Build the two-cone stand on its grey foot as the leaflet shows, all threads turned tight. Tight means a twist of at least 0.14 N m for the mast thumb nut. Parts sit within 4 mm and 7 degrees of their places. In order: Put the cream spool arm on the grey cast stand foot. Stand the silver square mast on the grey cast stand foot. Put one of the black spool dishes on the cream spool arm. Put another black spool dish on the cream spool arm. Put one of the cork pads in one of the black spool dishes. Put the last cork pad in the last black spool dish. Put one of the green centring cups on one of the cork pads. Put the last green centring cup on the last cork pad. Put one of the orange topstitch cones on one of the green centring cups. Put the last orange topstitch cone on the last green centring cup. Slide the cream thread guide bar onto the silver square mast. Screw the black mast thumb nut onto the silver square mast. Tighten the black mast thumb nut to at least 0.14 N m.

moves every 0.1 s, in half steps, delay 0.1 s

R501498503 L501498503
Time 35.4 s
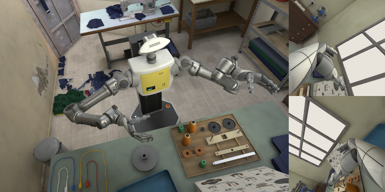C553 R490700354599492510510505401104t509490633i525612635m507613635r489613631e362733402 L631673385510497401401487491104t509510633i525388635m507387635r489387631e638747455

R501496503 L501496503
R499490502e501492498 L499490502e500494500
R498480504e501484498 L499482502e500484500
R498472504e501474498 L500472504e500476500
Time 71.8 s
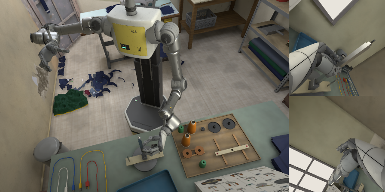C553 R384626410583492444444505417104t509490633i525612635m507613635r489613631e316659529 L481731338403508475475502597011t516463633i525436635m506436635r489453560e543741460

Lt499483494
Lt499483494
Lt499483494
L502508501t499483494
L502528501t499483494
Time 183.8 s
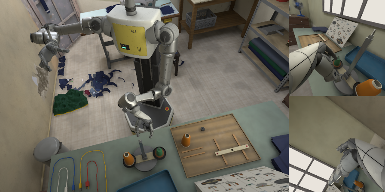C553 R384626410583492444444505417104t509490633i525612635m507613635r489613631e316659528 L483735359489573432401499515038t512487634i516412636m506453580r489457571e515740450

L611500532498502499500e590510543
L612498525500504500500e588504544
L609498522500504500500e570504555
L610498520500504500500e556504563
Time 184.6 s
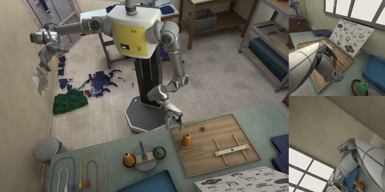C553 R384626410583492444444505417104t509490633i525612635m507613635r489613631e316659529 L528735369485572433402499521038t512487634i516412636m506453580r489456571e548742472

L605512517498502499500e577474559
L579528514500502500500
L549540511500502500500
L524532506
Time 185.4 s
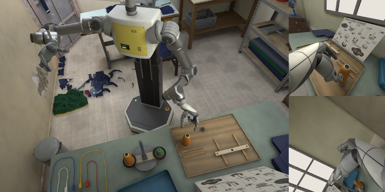C553 R384626410583492444444505417104t509490633i525612635m507613635r489613631e316659528 L548742372484572433403500523038t512487634i516412636m506453580r489456571e565736488

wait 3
L500500500
hold
L500498500
hold
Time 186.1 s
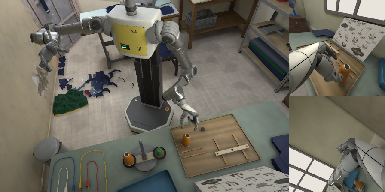C553 R384626410583492444444505417104t509490633i525612635m507613635r489613631e316659528 L548742372484572433403500523038t512487634i516412636m506453580r489456571e564736488

hold
L496518486
L493536471e490504481
L492546466e490506476
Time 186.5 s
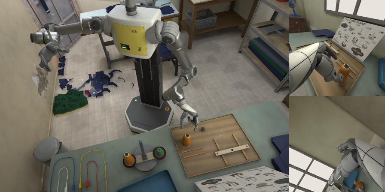C553 R384625410583492444444505417104t509490633i525612635m507613635r489613631e316659528 L547743371484572433403500523038t512487634i516412636m506453580r489456571e564736487

L493542467e489506478
L494534474e490506481
L496522482
L498512492
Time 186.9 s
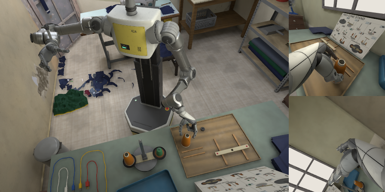C553 R384626410583492444444505417104t509490633i525612635m507613635r489613631e316659528 L545752364484572433403500523038t512487634i516412636m506453580r489456571e562737482

hold
hold
hold
Lt500499500i500503500
Lt501496500i500507500
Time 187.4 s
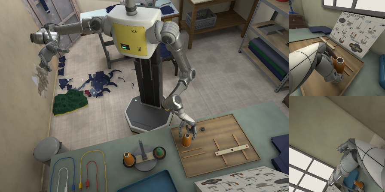C553 R384626410583492444444505417104t509490633i525612635m507613635r489613631e316659528 L545754363484572433403500523038t512487634i516412636m506453580r489456571e561738481

Lt501492500i500510500
Lt501491500i500511500
Lt501492500i500506500
Lt501492500i500501500
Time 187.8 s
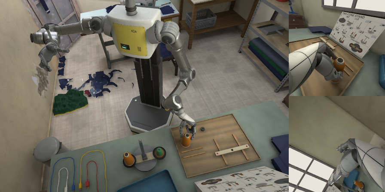C553 R384626410583492444444505417104t509490633i525612635m507613635r489613631e316659528 L545754363484572433403500523025t514479634i516422636m506453580r489456571e561738481

Lt500498499i501508498m500500499r500500499
Lt500492498i502516496m500500497r500500497
Lt500486496i502522494m500500496
Lt501483497i502518496r500500497
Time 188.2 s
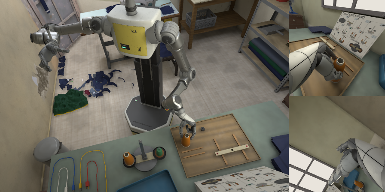C553 R384626410583492444444505417104t509490633i525612635m507613635r489613631e316659528 L545754363484572433403500523024t514479634i517425635m506453578r489456569e561738481

L502490501t501480496i502518496m500500497r500500497
L500476500t501480496m500500497r500500497
L487458495498504499500t501481496m500500497r500500497
L470446488498506499500t501481496m500500497r500499497e497500464
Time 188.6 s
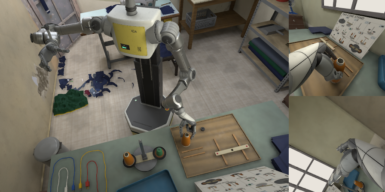C553 R384626410583492444444505417104t509490633i525612635m507613635r489613631e316659528 L545751362483572433403500524024t514479634i517425635m507453574r489456566e561738481

L451438477500510500500t501481496m500500497r500499497
L434438470500514500500t501481496m500500497r500499497
L424438464500518500500t501481496m500500497
L419440464500518500500t501481496m500499498r500499498e470498422
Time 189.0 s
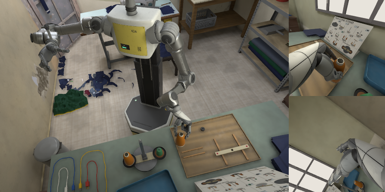C553 R384626410583492444444505417104t509490633i525612635m507613635r489613631e316659528 L533739357478572434405500532024t514479634i516425635m507453570r489455562e558738471

L417442463500518500500t501481496m500499498e468494418
L417444463500518500500t501481496m500499499r500498499e463492418
L419448464501518503500t501481496e460490423
L421454465501518503500t501481496e459488429
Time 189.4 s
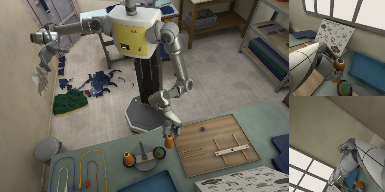C553 R384626410583492444444505417104t509490633i525612635m507613635r489613631e316659528 L515727349470572437410501543024t514479634i516425635m507452568r489454560e552737455

L436472471500514500500t501481496e466490449
L459500484500510500500t501481496e481496476
L481514494t501481496
L494510499t501481496
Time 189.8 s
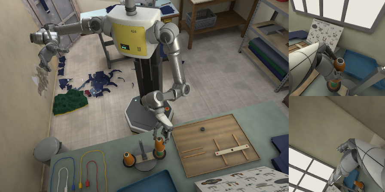C553 R384626410583492444444505417104t509490633i525612635m507613635r489613631e316659529 L503724344465573441414500551024t514479634i516425635m507452568r489453560e545736445

Lt501481496
Lt501481496
Lt501481496
Lt501481496
Lt501481496
Lt501481496
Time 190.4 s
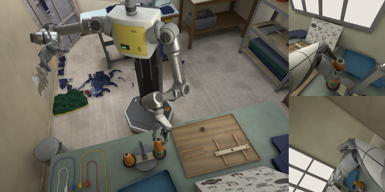C553 R384626410583492444444505417104t509490633i525612635m507613635r489613631e316659529 L502725344464572441414500551024t514479634i516425635m507452568r489453560e545736445

L503498502t501481496
Lt501481496
L503498502t501481496
Lt501481496
Lt501481496
Lt501481496
L503500502t501481496
L504514500t501481496
L505528498501500503500t501481496
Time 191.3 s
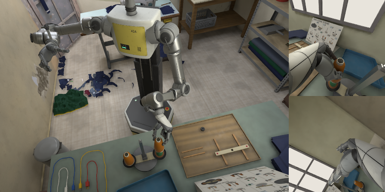C553 R384626410583492444444505417104t509490633i525612635m507613635r489613631e316659529 L503725344464572441414500551024t514479634i516425635m507452568r489453560e545736445

L504544500t501481496
L503554502t501481496e509506525
L503558502t501481496e509506525
L503554502t501481496e506506522
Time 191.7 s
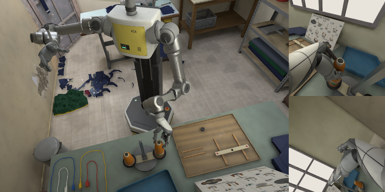C553 R384626410583492444444505417104t509490633i525612635m507613635r489613631e316659529 L503735344464572441414499551024t514479634i516425635m507452568r489453560e546737450

L501536503t501481496
Lt501481496
Lt501481496
L503498502t501481496
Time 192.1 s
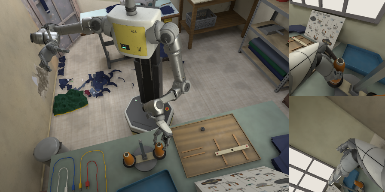C553 R384626410583492444444505417104t509490633i525612635m507613635r489613631e316659529 L503741344464572441414499551024t514479634i516425635m507452568r489453560e546738453

Lt501481496
Lt501481496
L502500501t501481496
L502506501t501481496
L502514501t501481496
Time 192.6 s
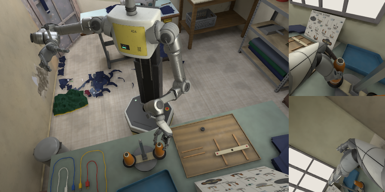C553 R384626410583492444444505417104t509490633i525612635m507613635r489613631e316659529 L503742344464572441414499551024t514479634i516425635m507452568r489453560e547738453

L502518501t501481496
L502518501t501481496
Lt501481496
L501502503t501481496
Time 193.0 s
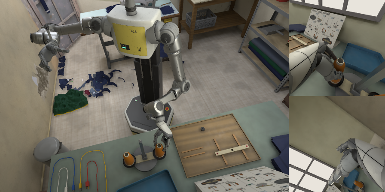C553 R384626410583492444444505417104t509490633i525612635m507613635r489613631e316659529 L503745344464572441414499551024t514479634i516425635m507452568r489453560e546739455

Lt501481496
Lt501481496
Lt501486498i502514497
Lt500495499i500505499
L502498501502500501500t500501500i500499500
hold
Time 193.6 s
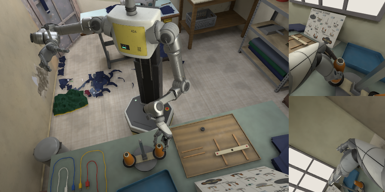C553 R384626410583492444444505417104t509490633i525612635m507613635r489613631e316659529 L503746344464572441414499551025t514479634i516424636m507452568r489453560e546739455

Lt500501500
Li500499500
Lt499503500i500497500
Lt499506500i500491500m500501504r500502503
L503496502m500501507r500503506
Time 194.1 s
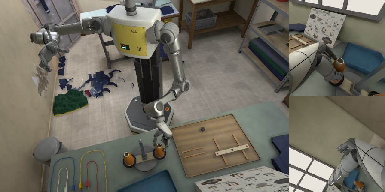C553 R384626410583492444444505417104t509490633i525612635m507613635r489613631e316659528 L503745344463573442414498551029t513482634i516422636m507452568r489453560e546739455

L509482512t500502500m500502508r500503507
L520466525t500499500m500500507r500501506e520496509
L542456532498504499500m500500505r500500505e541492516
L562460532498508499500e563486523
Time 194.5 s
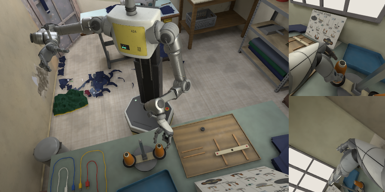C553 R384626410583492444444505417104t509490633i525612635m507613635r489613631e316659529 L504742346463572442414498551036t513486634i516414636m507454577r489456567e548739456

L588480519501514498500m500500502r500500502
L606502506504520497500
L615516500504522497500e613452540
L616516498504522497500
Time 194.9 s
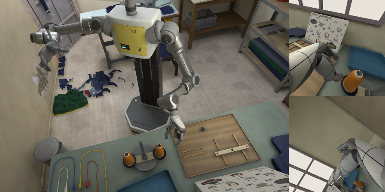C553 R384626410583492444444505417104t509490633i525612635m507613635r489613631e316659529 L523738350458574447421499561035t513485634i516414636m507453580r489456571e564734462

L616516498502522497500
L615516500502522497500e599430537
L615516500502522497500
L617516499502522497500
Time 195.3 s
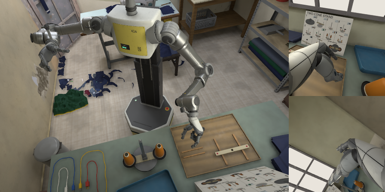C553 R384625410583492444444505417104t509490633i525612635m507613635r489613631e316659528 L546742350452576456431499573035t513485634i516414636m507453580r489456571e586721470

L617516499502522497500
L615516500502522497500
L613516499502522497500e571394496
L613516499502522497500e565384481
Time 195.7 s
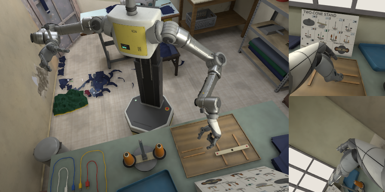C553 R385625410583492444444505417104t509490633i525612635m507613635r489613631e316659528 L569746350447578465444499583035t513485634i516414636m507453580r489456571e603703474

L615516500502522497500e557372463
L610516499502520497500e544362445
L594512500500518496500
L576508499500514496500
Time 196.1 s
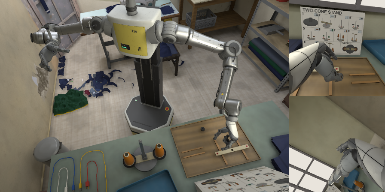C553 R385625410583493444444505417104t509490633i525612635m507613635r489613631e316659528 L592750349444579475458499591035t513485634i516414636m507453580r489456571e615677467

L570506498500512496500e492402407
L579506498500512496500e481436414
L589506501500514496500e480484436
L589510504502516497500e480524454
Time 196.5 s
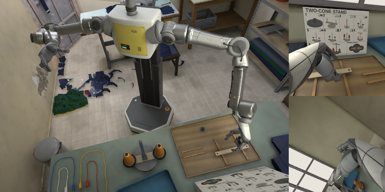C553 R384626410583493444444505417104t509490633i525612635m507613635r489613631e316659528 L608752348444580480467501594035t513485634i516414636m507453580r489456571e614657449

L579514505502516497500
L562512505502514497500
L535506503501508498500
L512500502
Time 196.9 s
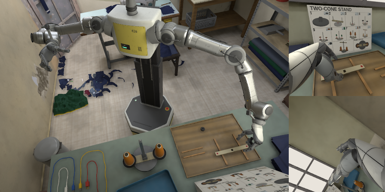C553 R385625410583493444444505417104t509490633i525612635m507613635r489613631e316659528 L623755349444582487478500597035t513485634i516414636m507453580r489456571e610664441

hold
hold
hold
hold
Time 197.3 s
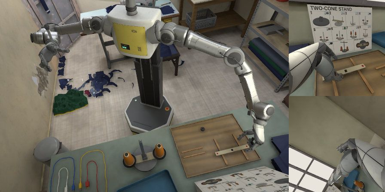C553 R385625410583493444444505417104t509490633i525612635m507613635r489613631e316659529 L624755349444582487478500598035t513485634i516414636m507453580r489456571e610666440

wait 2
L496496503
L495496504
L495496504
hold
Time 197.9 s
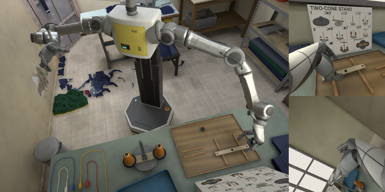C553 R385625410583493444444505417104t509490633i525612635m507613635r489613631e316659529 L623755349444582487478500598035t513485634i516414636m507453580r489456571e610665441

L499496502
Lt500501500i500501500
L490510501t500497500i500504500
L479528500t501494500i500508500
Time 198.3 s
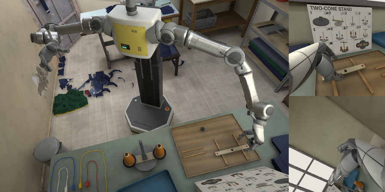C553 R385625410583493444444505417104t509490633i525612635m507613635r489613631e316659528 L623755349444582487478500598035t513485634i516414636m507453580r489456571e610665441

L471540498t502491500i500505500
L470546497t501492500i500506500
L471542495t500498500i500504500
L472538496t500498500
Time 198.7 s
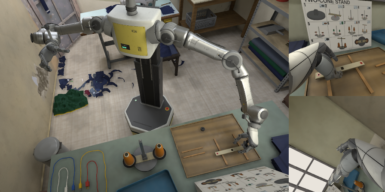C553 R385625410583493444444505417104t509490633i525612635m507613635r489613631e316659528 L618764348444582487478500598022t514476634i516421636m507453580r489456571e608671440

L479530497i500504499
L484524500t500501500i500501500
L490512501t500501500i500501500
Lt500494499i500507499m500500499r500500499
